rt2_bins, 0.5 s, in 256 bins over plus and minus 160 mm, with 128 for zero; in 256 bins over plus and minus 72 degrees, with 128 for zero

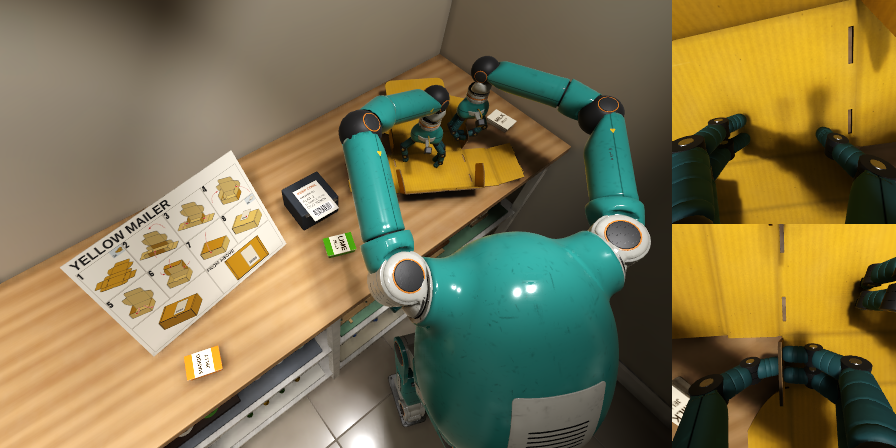R 607 -136 45, -6 0 -100, 6 100 0, 0, tips 0 -10 129, 12 5 131, -12 5 130. L 564 11 19, 0 -1 -100, 31 95 -1, 75, tips 0 44 146, 12 -49 147, -12 -46 147. Base. Camera -214 411 976, 52 -9 -85, -17 -98 0

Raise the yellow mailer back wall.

0 104 129 119 127 116 129 255 128 128 128 128 127 128 128 128 128 128 128 128 128 128 128 166 128 112 125 128 144 127 128 140 126 128 128 128
